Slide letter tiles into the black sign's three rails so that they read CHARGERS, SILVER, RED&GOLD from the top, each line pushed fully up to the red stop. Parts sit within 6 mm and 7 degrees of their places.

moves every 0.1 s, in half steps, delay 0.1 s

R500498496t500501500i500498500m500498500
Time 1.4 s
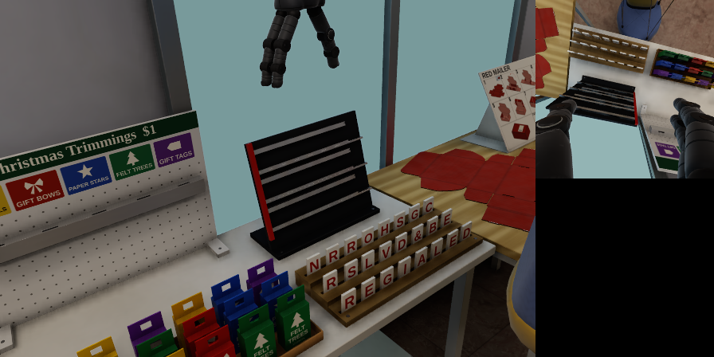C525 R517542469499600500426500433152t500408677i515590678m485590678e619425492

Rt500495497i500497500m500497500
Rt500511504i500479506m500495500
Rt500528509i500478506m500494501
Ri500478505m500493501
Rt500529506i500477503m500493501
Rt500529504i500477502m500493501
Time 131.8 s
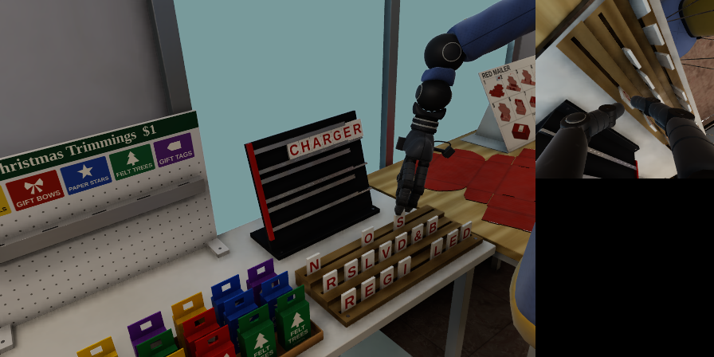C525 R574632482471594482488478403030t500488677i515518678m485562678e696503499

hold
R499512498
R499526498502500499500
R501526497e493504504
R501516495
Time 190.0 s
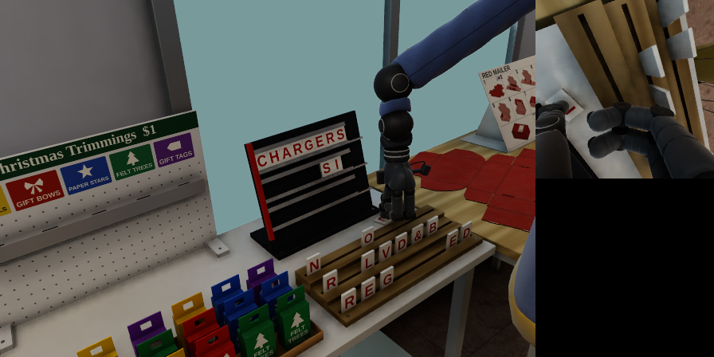C525 R572650480502599483511483402053t500399672i515475619m485475619e662509509

R534500519t500497498
R536500523t500496498
R534500527t500498499
R529498530t500501500
R516498537t500503502e512494497
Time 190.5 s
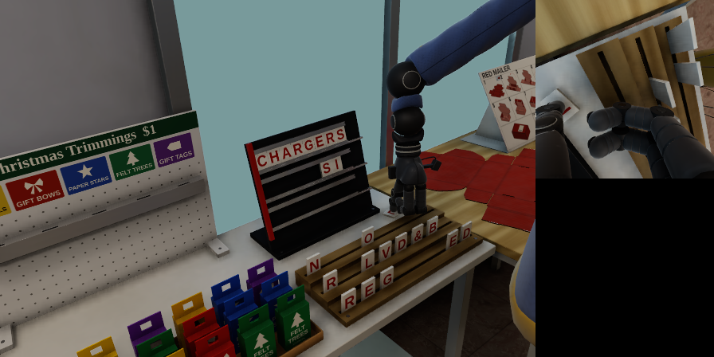C525 R582650487501599483511483402058t500394669i515475619m485475619e671508508

R504500539t500505503e498494501
R497498539t500506504e492496502
R495500535t500506503
R497500527t500503502
R498502517t500499499
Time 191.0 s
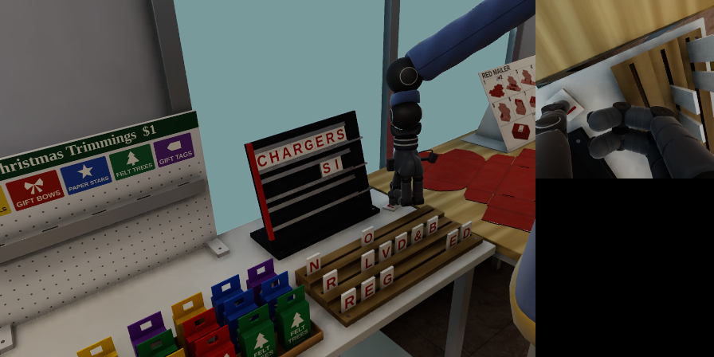C525 R582649497501599484510484402052t500400673i515475619m485475619e672506507

R498502508t500496497
Rt500492495
Rt500493495
Rt500496497
Rt500501501
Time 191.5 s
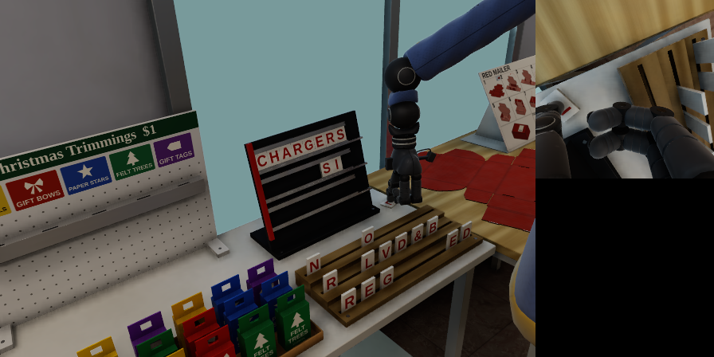C525 R582650499502599483510483402059t500393668i515475619m485475619e672506508

R501492497
R501482497t500502501
R498468497
R498456497
R501454497
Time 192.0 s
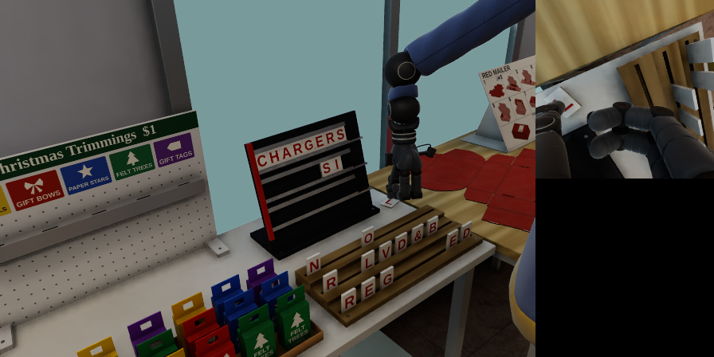C525 R582645499502598483510483402058t500394668i515475619m485475619e673505507

R501462497
R501474497
hold
hold
hold
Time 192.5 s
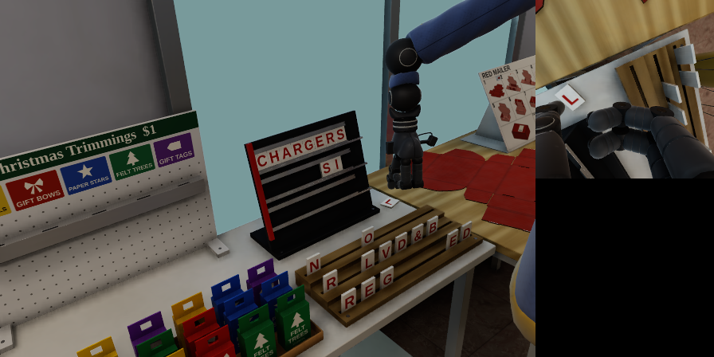C525 R582639499502598483510483402058t500394668i515475619m485475619e676502507

hold
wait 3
R496498514503488501500
R495498528506476503500e482492506
R495498535506470503500
R496500537508468502500
